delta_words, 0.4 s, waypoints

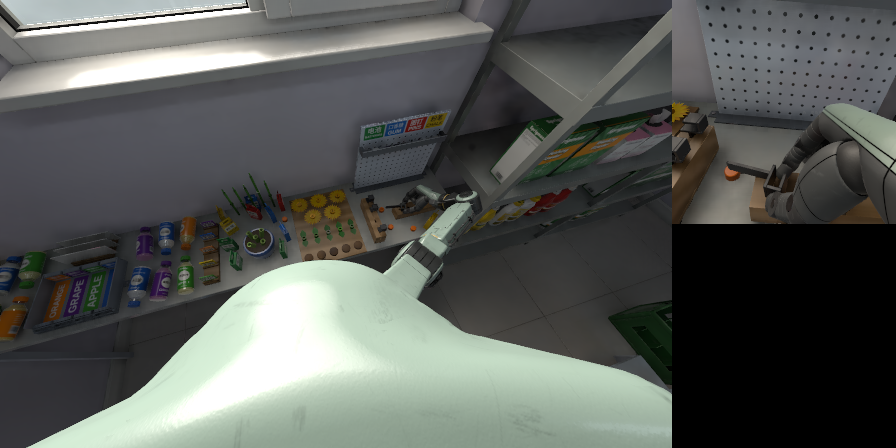R 298 794 543, -51 86 -2, -4 0 100, 8, tips 20 38 149, 21 75 150, 8 54 76, -13 52 68. Base. Camera 1679, 0 87 50, 100 0 0

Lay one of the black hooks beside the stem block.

R down 4 tipaway 0 close 8t501508498i501494498m500500500r500499500 B500500500
